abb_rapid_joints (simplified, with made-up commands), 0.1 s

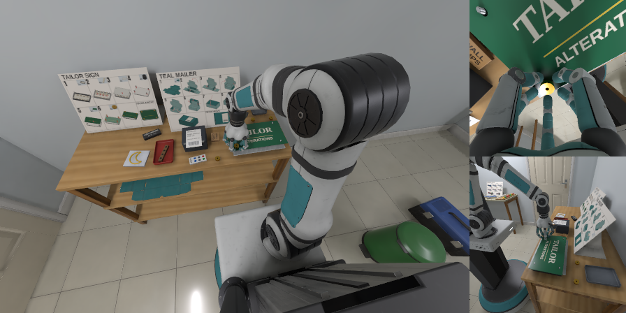R joints -9 8 121 0 51 -171, 483 68 869, 0 1 -100, -100 1 0, 36, tips 0 -26 147, 25 -8 146, 16 21 146, -15 21 146, -25 -8 146. Torso joints 533. Base. Head -11 55. Camera 12 173 1468, 56 -11 -82, -20 -98 0
MoveAbsJ [-8.8,8.0,120.9,0.5,51.1,-170.8], v10, fine, tool0;
g_MoveTo 36.1;
Set_thumb [0.0,-25.7,146.5];
Set_index [25.1,-8.0,146.3];
Set_middle [15.6,21.3,146.4];
Set_ring [-15.2,21.0,146.5];
Set_little [-25.2,-7.9,146.2];
Set_torso [532.7];
Set_base [0.0,0.0,0.0];
Set_head [-11.5,55.2];

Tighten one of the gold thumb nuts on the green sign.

MoveAbsJ [-8.8,8.1,120.8,0.4,51.1,-170.5], v10, fine, tool0;
g_MoveTo 35.4;
Set_thumb [0.0,-24.7,146.5];
Set_index [25.6,-8.7,146.5];
Set_middle [15.8,21.4,146.4];
Set_ring [-15.2,20.1,146.5];
Set_little [-25.4,-7.9,146.2];
